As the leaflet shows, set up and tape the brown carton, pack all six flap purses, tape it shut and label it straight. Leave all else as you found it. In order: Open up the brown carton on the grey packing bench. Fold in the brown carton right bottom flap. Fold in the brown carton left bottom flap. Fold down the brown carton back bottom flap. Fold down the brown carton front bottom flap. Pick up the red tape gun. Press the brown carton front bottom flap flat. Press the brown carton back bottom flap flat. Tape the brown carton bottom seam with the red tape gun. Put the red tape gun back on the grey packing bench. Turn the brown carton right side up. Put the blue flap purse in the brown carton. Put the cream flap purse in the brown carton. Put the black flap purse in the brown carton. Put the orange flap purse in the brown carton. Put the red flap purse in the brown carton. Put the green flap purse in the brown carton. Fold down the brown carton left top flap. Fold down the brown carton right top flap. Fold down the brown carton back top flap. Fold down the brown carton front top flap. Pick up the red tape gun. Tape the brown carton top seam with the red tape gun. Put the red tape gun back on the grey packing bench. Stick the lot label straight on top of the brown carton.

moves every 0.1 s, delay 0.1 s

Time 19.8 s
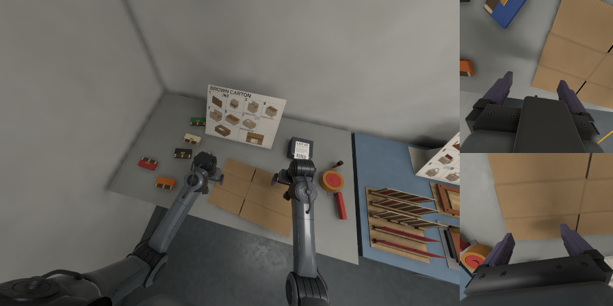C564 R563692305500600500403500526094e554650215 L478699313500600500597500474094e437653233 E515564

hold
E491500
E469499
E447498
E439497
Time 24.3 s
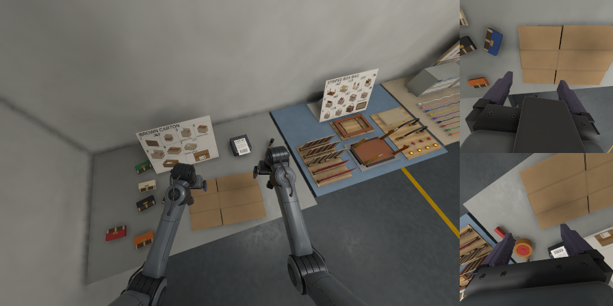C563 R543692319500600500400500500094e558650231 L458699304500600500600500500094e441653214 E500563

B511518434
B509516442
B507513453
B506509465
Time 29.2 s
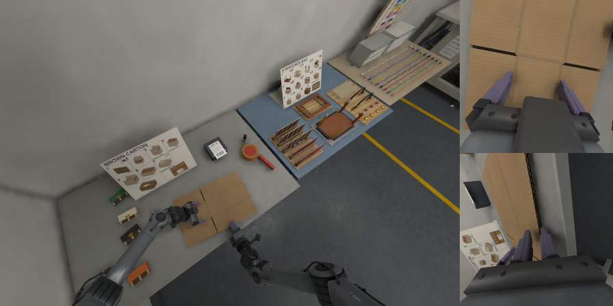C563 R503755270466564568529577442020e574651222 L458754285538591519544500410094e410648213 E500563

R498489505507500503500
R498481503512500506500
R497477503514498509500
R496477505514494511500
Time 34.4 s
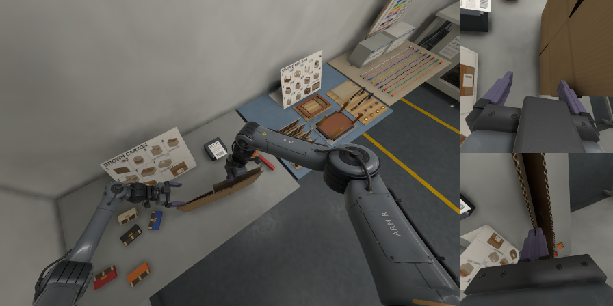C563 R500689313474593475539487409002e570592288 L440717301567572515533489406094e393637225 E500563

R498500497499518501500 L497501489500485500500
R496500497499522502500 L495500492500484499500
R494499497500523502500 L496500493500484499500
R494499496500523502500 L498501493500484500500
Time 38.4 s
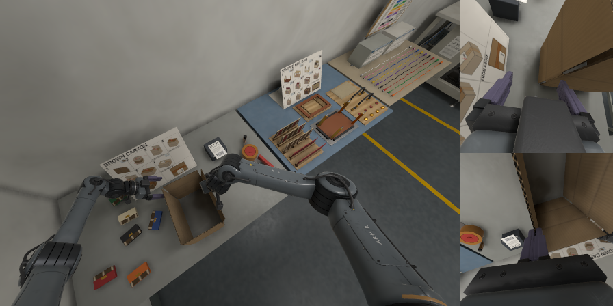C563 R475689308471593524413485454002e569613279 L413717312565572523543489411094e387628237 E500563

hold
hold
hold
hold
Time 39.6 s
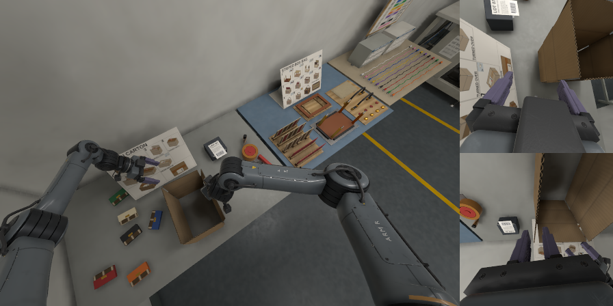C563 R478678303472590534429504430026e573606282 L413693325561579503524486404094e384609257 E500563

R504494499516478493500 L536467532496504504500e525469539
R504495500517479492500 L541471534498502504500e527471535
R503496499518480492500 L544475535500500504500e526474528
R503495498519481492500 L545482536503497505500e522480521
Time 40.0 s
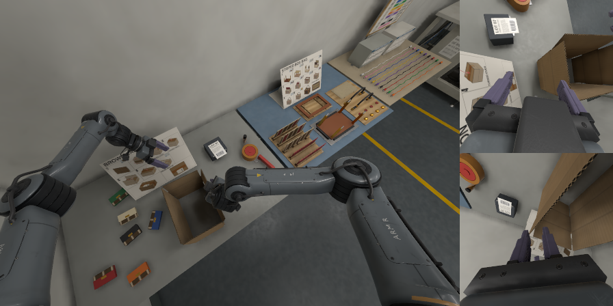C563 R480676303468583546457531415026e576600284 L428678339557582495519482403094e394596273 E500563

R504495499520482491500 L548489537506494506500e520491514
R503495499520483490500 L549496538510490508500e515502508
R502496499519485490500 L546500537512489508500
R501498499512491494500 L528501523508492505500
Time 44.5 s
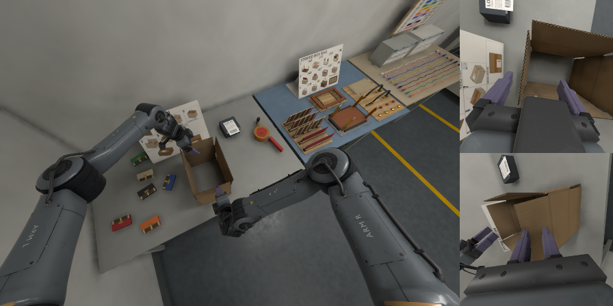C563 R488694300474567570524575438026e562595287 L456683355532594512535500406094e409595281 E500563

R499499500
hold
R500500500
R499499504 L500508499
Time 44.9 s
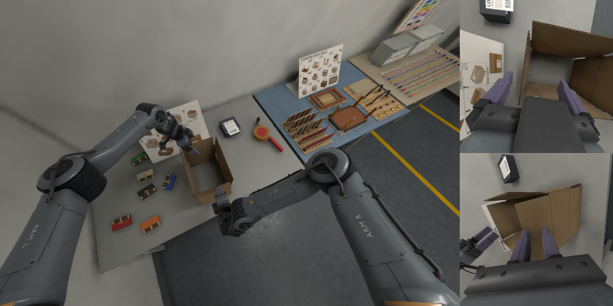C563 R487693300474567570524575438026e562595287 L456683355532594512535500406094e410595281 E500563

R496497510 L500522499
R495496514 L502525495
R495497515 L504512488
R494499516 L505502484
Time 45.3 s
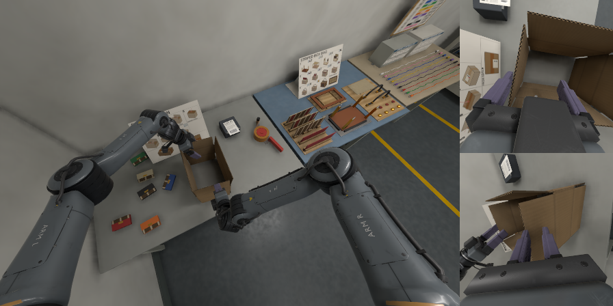C563 R486692305474567570524575438026e562595288 L457691354532594512535500406094e412599281 E500563

R494500516 L506501481
R494503517 L508504480
R493505519 L508507478
R493509518 L507511477
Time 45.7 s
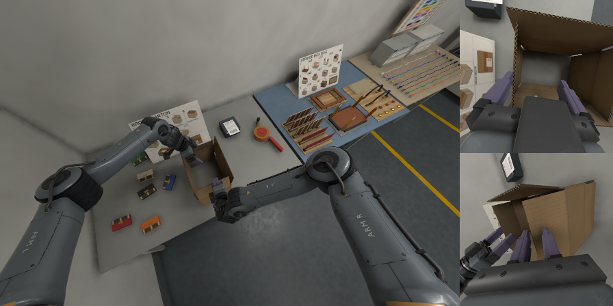C563 R483693312474567570524575438026e561594288 L460691346532594513535501406094e405601277 E500563

R493512518 L508515477
R495511514 L505513482
L502508490
hold
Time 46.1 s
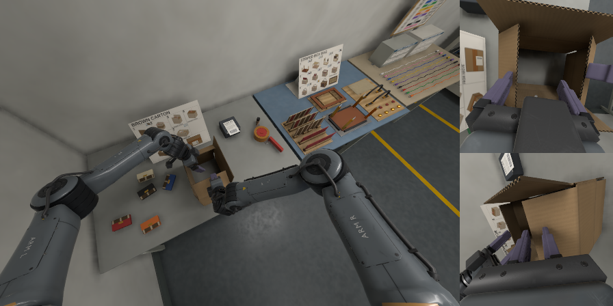C563 R481697318473567570524574438026e558596287 L462696338532594513535501406094e401605273 E500563

hold
R498510508500497500500 L500509492499496500500
R495519515500493500500e495507497 L500517486499493500500
R495523513e498516494 L500523485499495500500
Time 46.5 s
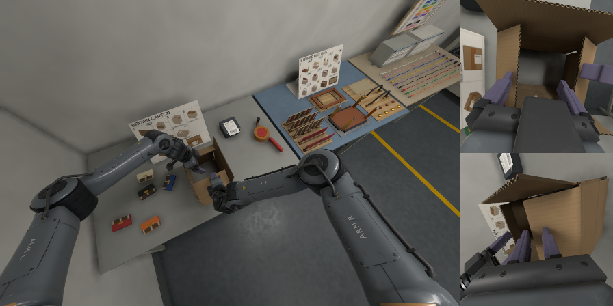C563 R480699320471567568526574438026e557596287 L462698337531594514539501408094e400606272 E500563

R497523508500498500500e499521492 L502524488
R498518503e500518492 L501525491
R501509499e504511495 L500524494
R507491487e521504499 L501516497
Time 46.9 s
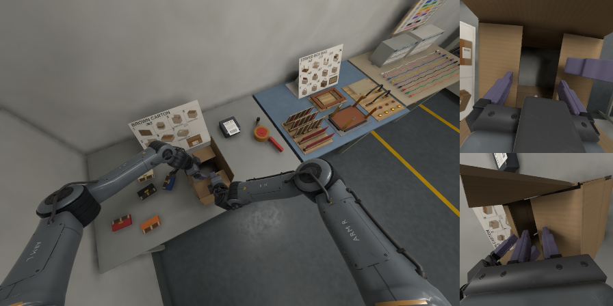C563 R479707323469567567528574439026e557603284 L463708332531594515541501409094e400611269 E500563

R513473475500499499500e535495503
R515460479500492497500
R514454490500484495500e535462511
R514457502501479494500e540464506
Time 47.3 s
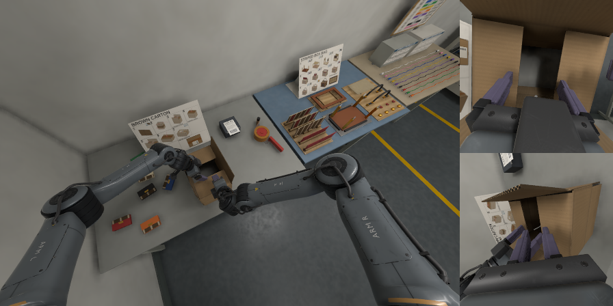C563 R484694316465568565535573442026e568599286 L463710332531594515541501409094e401612268 E500563

R514464510502475494500e542470500
R514471516504473495500e539476496
R513478520505473496500e535484493
R511487521505474497500e528493492
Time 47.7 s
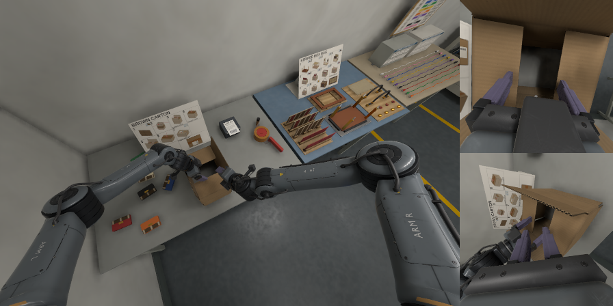C563 R490680321450569552560571463026e586586287 L463710332531594514541500409094e401612268 E500563

R511494522506474497500e521499492
R510500523506474497500e509497497
R509505523507474497500e500500500
R507509521507474497500e493506502
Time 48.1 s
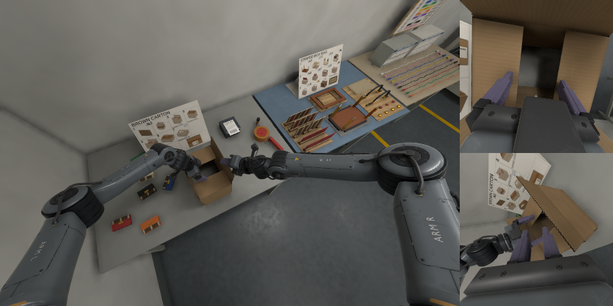C563 R494678331436568535571570496026e594583284 L463710332531594514541500409094e401612268 E500563

R506514519506474496500
R504517518507474495500
R502520516507475495500e472513506
R501524513506475495500e467520504
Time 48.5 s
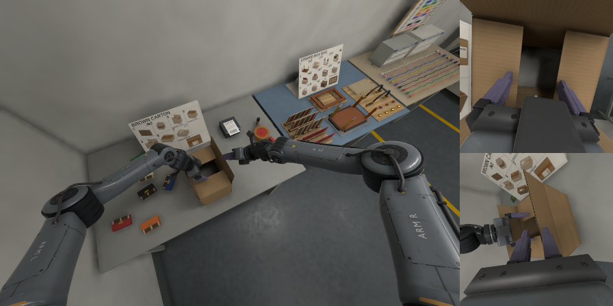C563 R496684340430569516570564532026e588585286 L463710332531594514541500409094e401612268 E500563

R500524510505477495500e463521503
R499514506503486497500
R500508501501496498500
hold
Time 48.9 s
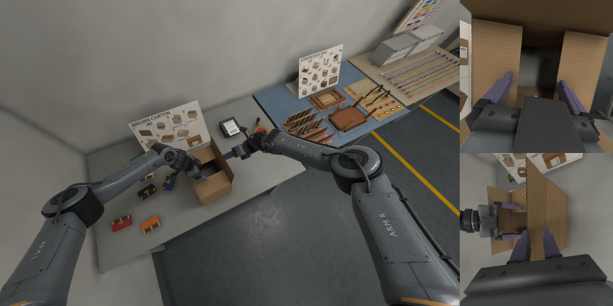C563 R496690344431572500561558554027e575592287 L463710332531594514541500409094e401612268 E500563

hold
R491502497501497499500
R481499494501494499500
R474499490
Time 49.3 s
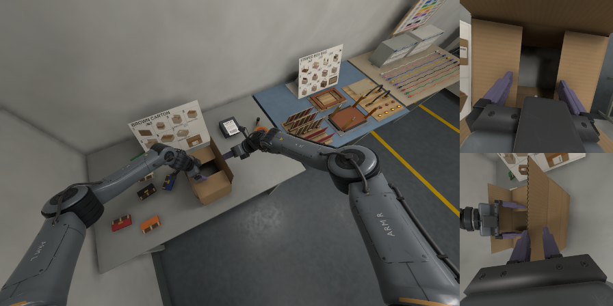C563 R494690343431572498559558556027e573592287 L463710332531594514541500409094e401612268 E500563

R472500487
R472504485500500499500
R472508485
R474515485
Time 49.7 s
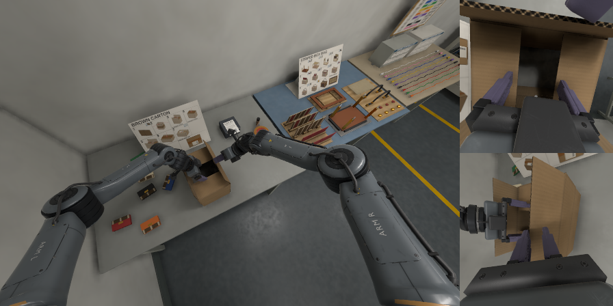C563 R483691338432573496558557558026e567592288 L463710332530594514541500409094e401612268 E500563

R477521485500501500500
R483527488
R489529492
R494520495
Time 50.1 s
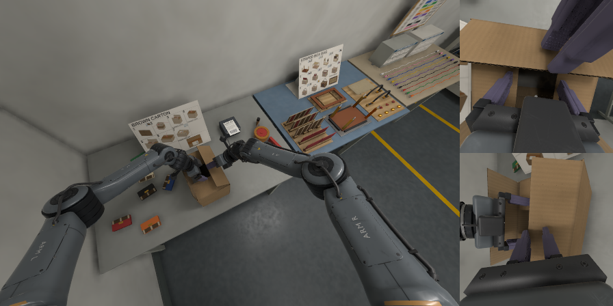C563 R474699334431573496558557558026e560599286 L463710332531594514541500409094e401612268 E500563

R499510497
hold
hold
L494479497
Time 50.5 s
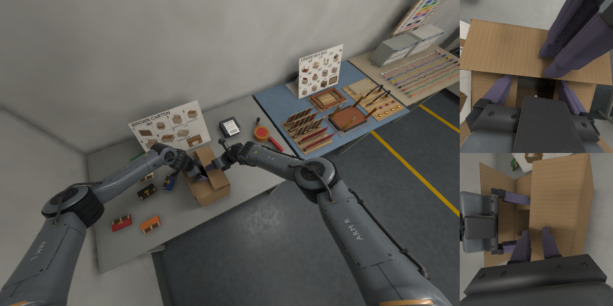C563 R473702333431573497558557558026e556602284 L463710332531594514541500409094e401612268 E500563

R501504498 L488457493e471478495
R498507498 L480447490501498499500
R496511497 L476449485502497498500
R494512497500502500500 L466457477503498499500
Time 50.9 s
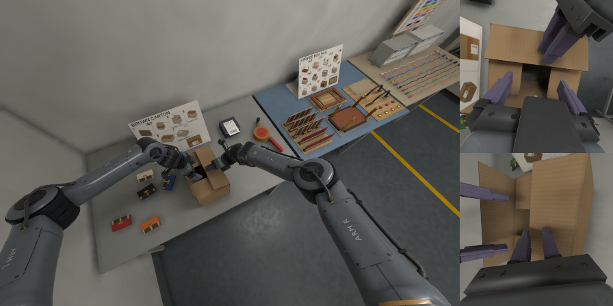C563 R473703333432573497558557558025e556603284 L457693328532594516543501410094e391605266 E500563

R494511497 L459468473504499499500
R497508498 L458492471507499500500
R498505498 L462514475510498501500
L479532485507499501500
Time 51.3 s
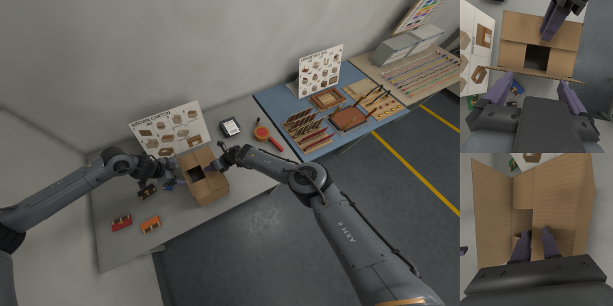C563 R471705333431573498559557558026e553605283 L440684317531592525545509411094e372598250 E500563

L496537496503500501500
L512520506e510510509
L520501511e511505515
L525494515e514506518
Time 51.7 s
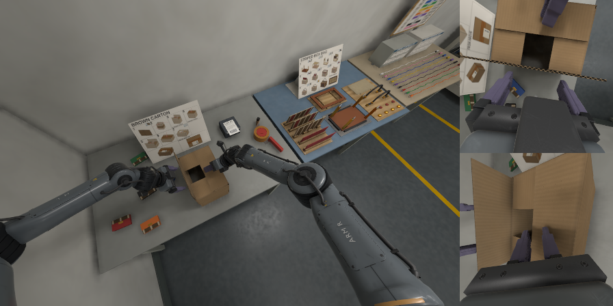C563 R471706333431573498559557558026e553606282 L440695316530591530546514412094e371601245 E500563

L528499513e517509518
R499503497499500500500 L529504514e519511518
L528511514e521513517
L525517513501499499500e521514514
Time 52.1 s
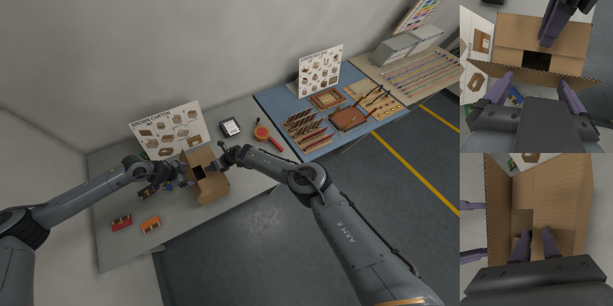C563 R472706333432573498559556558026e553606282 L451695322530591529545514412094e378605253 E500563

L522521512
L518525509
L515525507
L509517504
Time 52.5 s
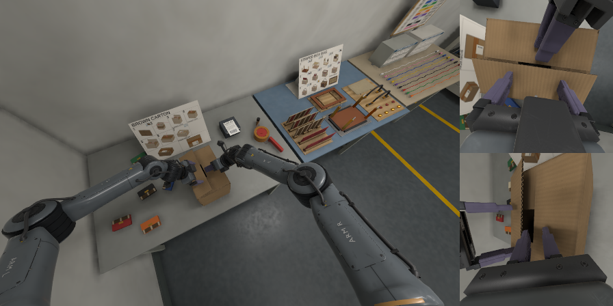C563 R472706333432573498559556558026e553606282 L459705326530591529545514412094e387611258 E500563

L505508501
hold
hold
R503484499 L495488496
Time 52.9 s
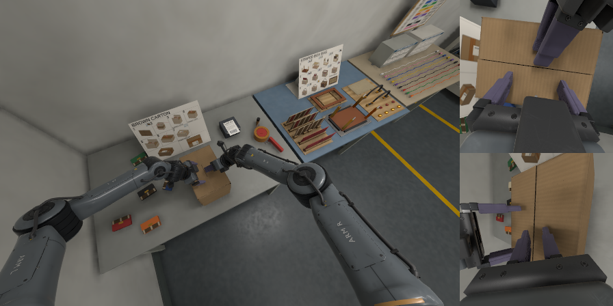C563 R471706333432573498559556558026e553606282 L460707327530591529545514412094e390613259 E500563

R510467501499500501524 L487473492
R524464507499499504500 L479467490
R534471507498498510500 L474466489501499500500
R544486504498497518500 L471463496504496499500
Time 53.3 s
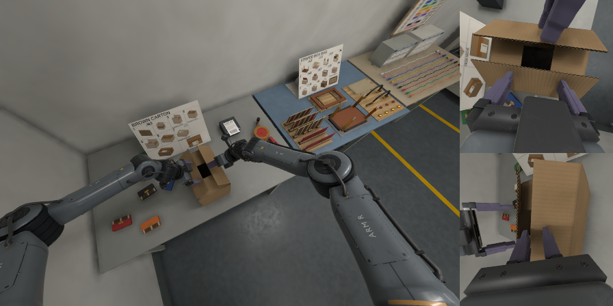C563 R478694334429570496556560558035e563597287 L454696324530590530546514412094e383608256 E500563

R550500500498497524500 L471462504507494499500
R554511495500501526500 L481477503505496499500e483484487
R554514493502506525500 L494492501
R554518490504512523500
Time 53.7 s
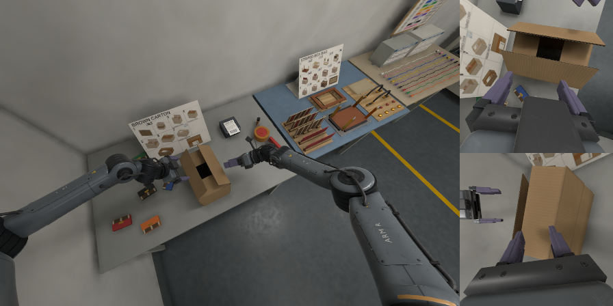C563 R499694334409542496532575558050e580607280 L444683324529588538551520416094e372600248 E500563

R551521488505518520500
R549524485506522516500 L499501500
R548524484506524511500
R548525482505526506500
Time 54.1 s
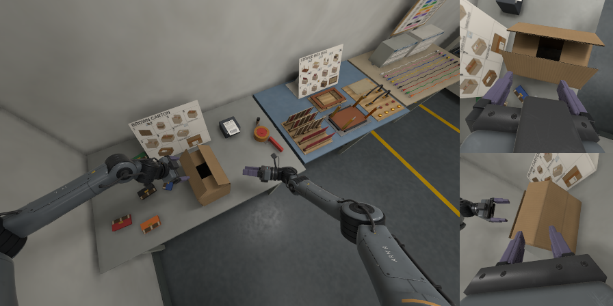C563 R521703329404516523527578557050e592626261 L444683324529588538551519416094e372599248 E500563

R548525480504527502500
R548525477503527497500
R548525475502527493500
R550523473500525490500
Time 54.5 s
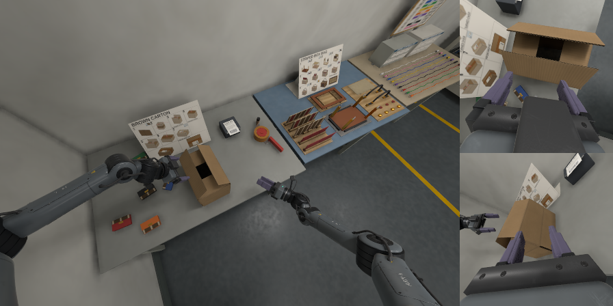C563 R542714319421515559548574546050e603635241 L444683324530588538551519416094e372599248 E500563

R551522471497523486500e527493470
R552519471495521483500e530485476
R552517470493518481500
R552514469491514479500
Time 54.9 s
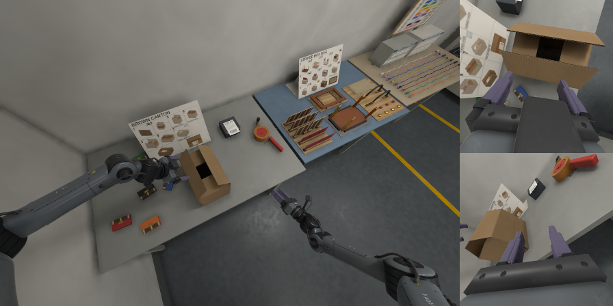C563 R564723307450533580576561522050e615632227 L445683324530588538551519416094e372599248 E500563

R553511470490511478500
R553508471488508477500
R549506472487505479500
R530503483492502487500
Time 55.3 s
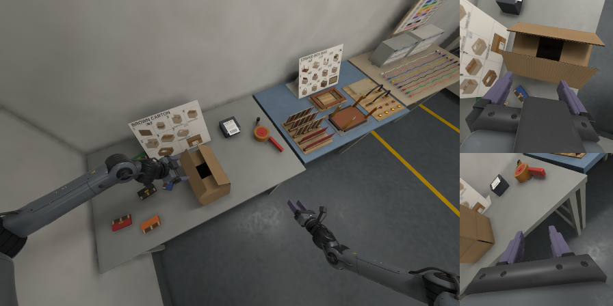C563 R587727293478559578594534501050e628621220 L445683324530588538551519416094e372599248 E500563

R509501495
hold
R500500501
hold
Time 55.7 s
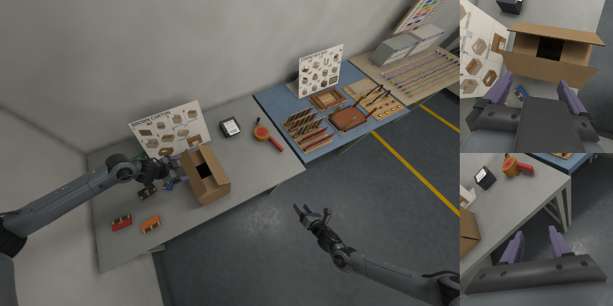C563 R592728291483563575596527499050e631616219 L444683324529588538551519416094e372599248 E500563

B503497505
B506493515
B509488526
B513483537
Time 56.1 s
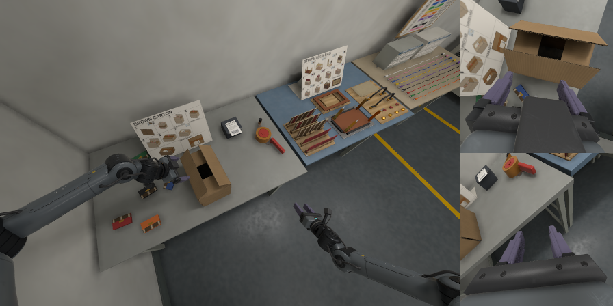C563 R593728291483563576596527499050e631616217 L445683324529588538551519416094e372599249 E500563

B517478546
B520474555
B523471562
B525469568
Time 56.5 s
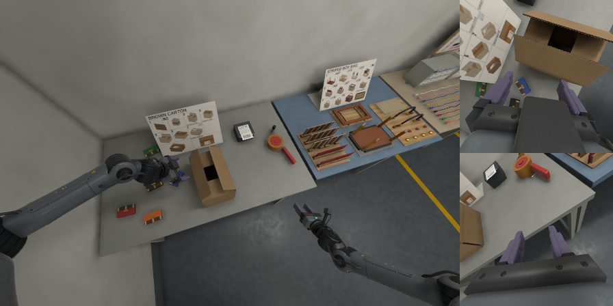C563 R593728291483563576596527499050e630616215 L445683324529588538551519416094e371599250 E500563

B527467572
B528465575
B529464578
B529465578
